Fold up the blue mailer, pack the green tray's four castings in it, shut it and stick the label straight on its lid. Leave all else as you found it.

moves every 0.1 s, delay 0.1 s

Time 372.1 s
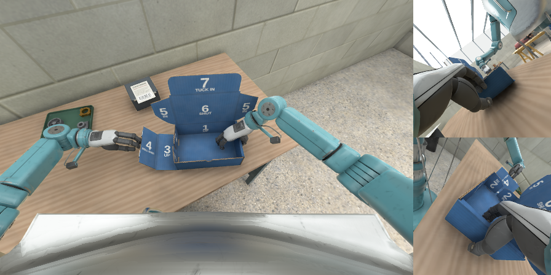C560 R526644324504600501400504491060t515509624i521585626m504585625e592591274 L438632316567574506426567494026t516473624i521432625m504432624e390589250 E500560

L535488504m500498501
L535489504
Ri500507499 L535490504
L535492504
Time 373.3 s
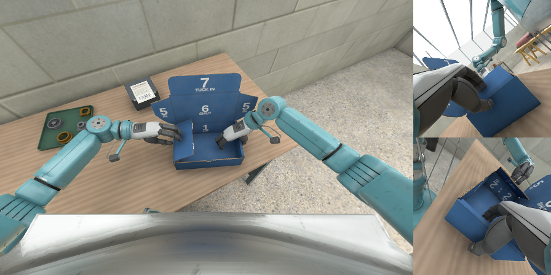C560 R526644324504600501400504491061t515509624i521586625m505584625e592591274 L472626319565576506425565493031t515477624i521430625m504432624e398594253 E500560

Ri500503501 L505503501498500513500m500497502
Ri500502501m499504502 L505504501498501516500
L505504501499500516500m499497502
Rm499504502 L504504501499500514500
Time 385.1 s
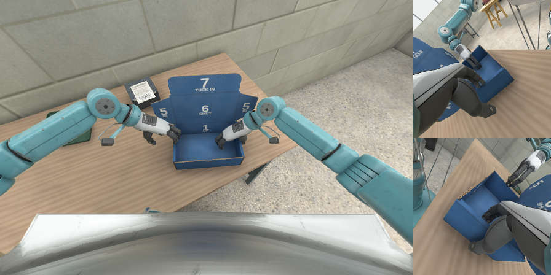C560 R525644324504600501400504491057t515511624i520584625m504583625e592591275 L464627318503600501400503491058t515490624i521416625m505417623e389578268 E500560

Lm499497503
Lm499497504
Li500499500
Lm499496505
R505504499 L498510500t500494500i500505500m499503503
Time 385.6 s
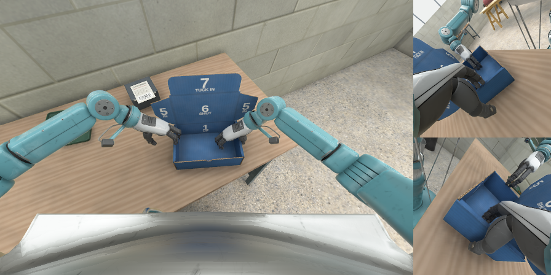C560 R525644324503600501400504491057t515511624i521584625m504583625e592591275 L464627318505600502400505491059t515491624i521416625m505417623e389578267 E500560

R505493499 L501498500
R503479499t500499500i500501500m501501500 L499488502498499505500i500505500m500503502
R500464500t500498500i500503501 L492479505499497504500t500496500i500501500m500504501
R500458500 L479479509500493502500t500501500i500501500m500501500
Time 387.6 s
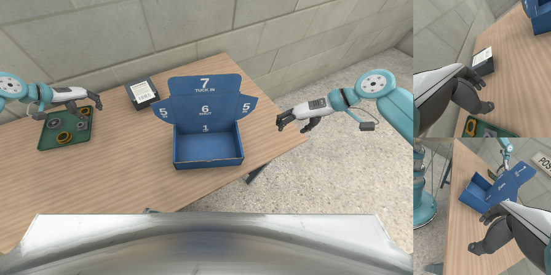C560 R574618326498600500402498517060t515510624i521584626m504585625e622572258 L392622347502600501445502417042t515482624i521425625m504424625e375563257 E500560

hold
R500500500
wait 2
R501499499
hold
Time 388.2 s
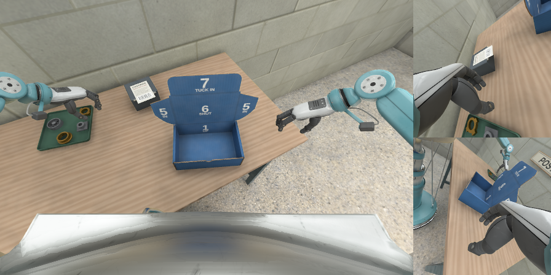C560 R574618326497600500402497517060t515510624i521584626m504585625e622572258 L392622347502600502445502417042t515482624i521425625m504424625e375563257 E500560

L500500499
hold
hold
B500501500
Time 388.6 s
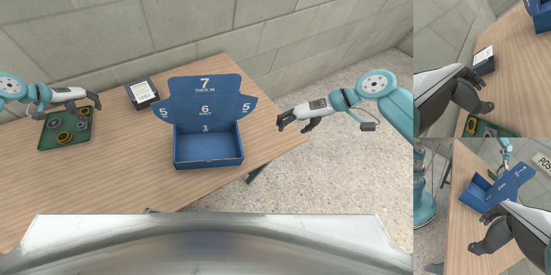C560 R575618326498600500402497517060t515510624i521584626m504585625e622572258 L392622347502600502445502417042t515482624i521425625m504424625e375563257 E500560

B499509499
B498524498
B497539496
L496502500 B496548496
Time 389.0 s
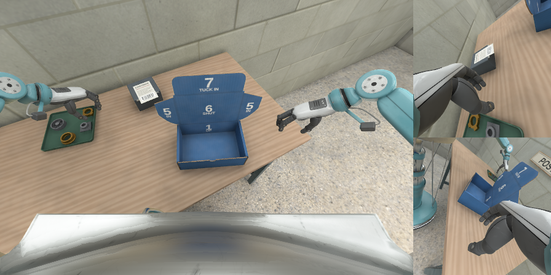C560 R574618326497600500402497517060t515510624i521584626m504585625e623572258 L392621347501600502445502417042t515482624i521425625m504424625e376563257 E500560

B496548496
B497540497
B498526497
B499510499
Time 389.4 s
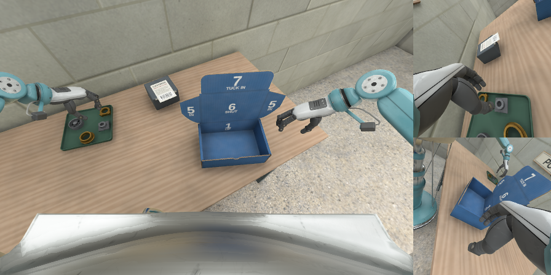C560 R575617326498600500402498517060t515510624i521584626m504585625e623572258 L392622347502600502445503417042t515482624i521425625m504424625e376563257 E500560

hold
hold
hold
R498500500
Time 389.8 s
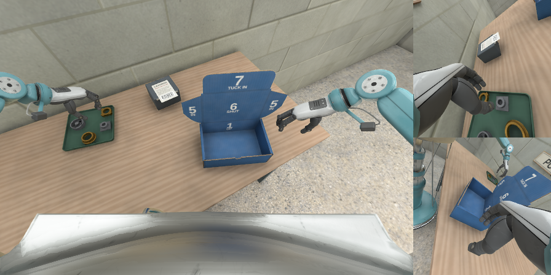C560 R574618326497600500402497517060t515510624i521584626m504585625e622572258 L392622347502600502445502417042t515482624i521425625m504424625e375563257 E500560

hold
hold
hold
hold
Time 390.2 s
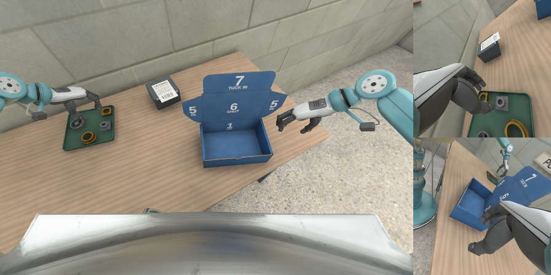C560 R574618326498600500402497517060t515510624i521584626m504585625e622572258 L392622347502600502445502417042t515482624i521425625m504424625e375563257 E500560

L499507500
L499513501
L499515501
L499511501501500500500
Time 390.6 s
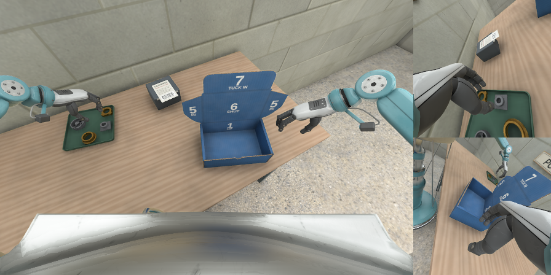C560 R574618326498600500402497517060t515510624i521584626m504585625e622572258 L392626347502600502445502417042t515482624i521425625m504424625e376565258 E500560

L500507500
hold
L500502500
hold
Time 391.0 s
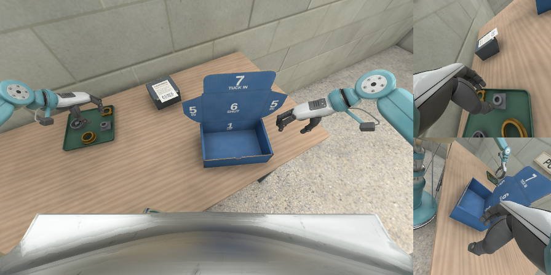C560 R574618326498600500402497517060t515510624i521584626m504585625e622572258 L392628347502600502445503417042t515482624i521425625m504424625e377566258 E500560

hold
hold
L500503500500496500500
L500506500500492500500
L500510499500487500500
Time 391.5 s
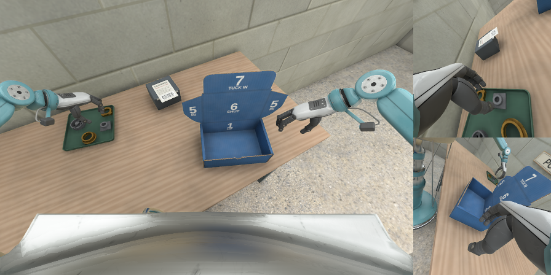C560 R574618326498600500402497517060t515510624i521584626m504585625e622572258 L392629347502600502448503415042t515482624i521425625m504424625e376566257 E500560

L501512499500484500500
L501513499500483500500
L501512499500484500500
L501516499500488500500
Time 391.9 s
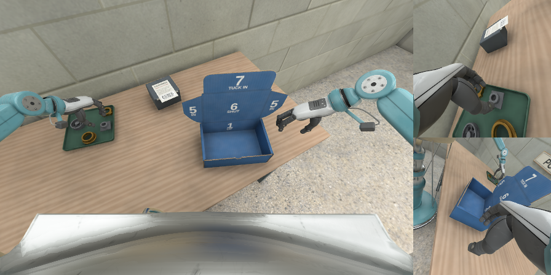C560 R574618326498600500402497517060t515510624i521584626m504585625e622572258 L392633347501600503466503406042t515482624i521425625m504424625e376567255 E500560

L501518500500494500500
L501519500
L500515500500499500500
L500508500
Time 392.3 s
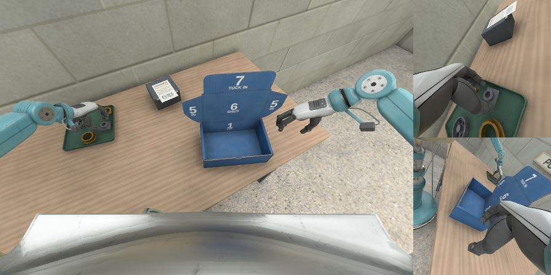C560 R574618326498600500402498517060t515510624i521584626m504585625e622572258 L392641347501600503476503403042t515482624i521425625m504424625e378570255 E500560

hold
L500500500
hold
Lt500497500i500502500m500503500
Lt500495500i500504500m500505500
Li500504500m500505500
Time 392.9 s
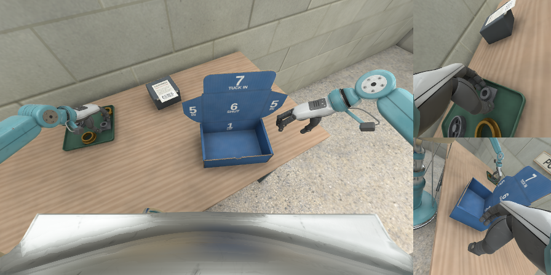C560 R574618326498600500402498517060t515510624i521584626m504585625e622572258 L392642347501600503477503403038t515480624i521427625m504427625e378571255 E500560

Lt500496500i500504500m500505500
Lt500496500i500504500m500505500
Lt500496500i500504500m500505500
Lt500496500i500504500m500505500
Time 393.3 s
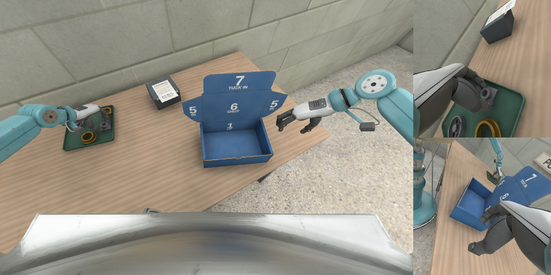C560 R574618326498600500402498517060t515510624i521584626m504585625e622572258 L392642347501600503477503403029t515476624i521431625m504432625e378571255 E500560

Lt500496500i500504500m500505500
Lt500496500i500505500m500505500
Lt500498500i500501500m500501500
Lt500492498i500504499m500502499
